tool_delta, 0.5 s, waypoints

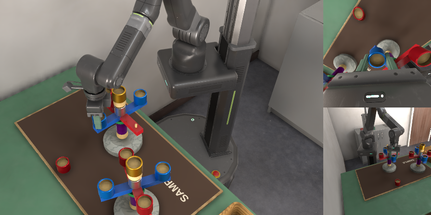R -190 943 835, 0 100 0, 1 0 100, 47. Base. Camera 1147, 2 73 69, 100 -2 0

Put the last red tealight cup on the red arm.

R500499486500500500513 B500500500
